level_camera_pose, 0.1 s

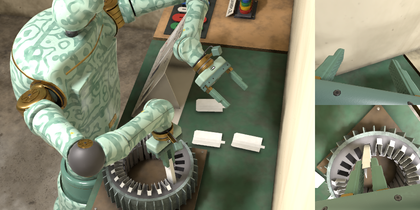R -44 1258 959, 9 99 -9, -70 0 -72, 14. L 173 1121 1104, 68 45 -58, -68 9 -73, 82. Base. Camera 1448, -5 72 69, 100 6 0
R489815490509599491430500428014 L543780526568545442432509427082 B500500500

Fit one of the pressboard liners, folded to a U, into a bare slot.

R491816488501600499430500428011
